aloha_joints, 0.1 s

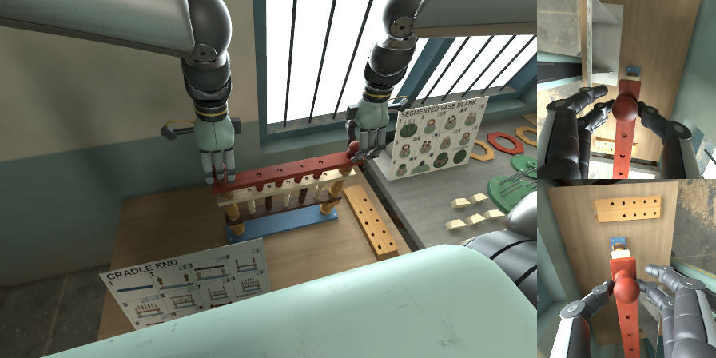R joints 138 52 -138 113 -77 27 -39, 449 -347 1132, -11 0 -99, -99 1 11, 25, tips 0 -25 147, 23 35 147, 0 18 148, -23 35 147. L joints 129 6 -117 103 -67 39 3, 449 23 1154, -10 12 -99, 100 1 -10, 22, tips 0 20 145, 23 -35 146, 0 -20 149, -23 -35 146. Torso joints 832. Base. Head -14 55. Camera 124 -19 1548, 55 -14 -82, -24 -97 0
[2.253, 0.097, -2.050, 1.796, -1.163, 0.680, 0.048, 0.18, 0.000, 0.020, 0.145, 0.023, -0.035, 0.146, 0.000, -0.020, 0.149, -0.023, -0.035, 0.146, 2.412, 0.909, -2.412, 1.977, -1.345, 0.473, -0.680, 0.20, 0.000, -0.025, 0.147, 0.023, 0.035, 0.147, 0.000, 0.018, 0.148, -0.023, 0.035, 0.147, 0.832, 0.000, 0.000, 0.000, -0.245, 0.960]

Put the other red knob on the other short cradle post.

[2.245, 0.128, -2.045, 1.805, -1.147, 0.676, 0.042, 0.06, 0.000, 0.016, 0.144, 0.023, -0.035, 0.146, 0.000, -0.014, 0.148, -0.023, -0.035, 0.146, 2.408, 0.910, -2.414, 1.978, -1.341, 0.468, -0.680, 0.08, 0.000, -0.023, 0.146, 0.023, 0.035, 0.147, 0.000, 0.013, 0.147, -0.023, 0.035, 0.147, 0.832, 0.000, 0.000, 0.000, -0.244, 0.960]
